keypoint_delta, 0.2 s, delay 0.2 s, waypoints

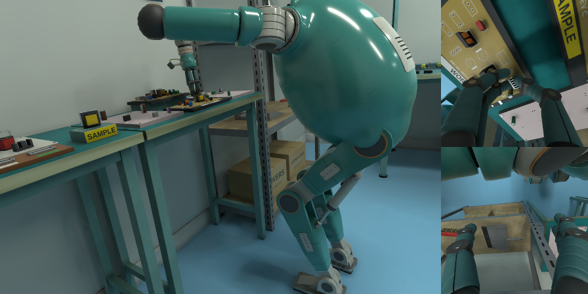R 369 -87 1343, 0 100 1, -62 1 -79, 126, tips 0 -75 146, 12 74 147, -12 74 147. L -124 97 1134, 5 100 -2, -36 4 93, 4, tips 0 8 145, 12 -15 147, -12 -11 147. Base. Camera 949, -4 29 96, 99 12 0

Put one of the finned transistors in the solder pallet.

R499499501501502497501500497 L502502500499500496495501505t500493497i500500500m500510496 B500500500
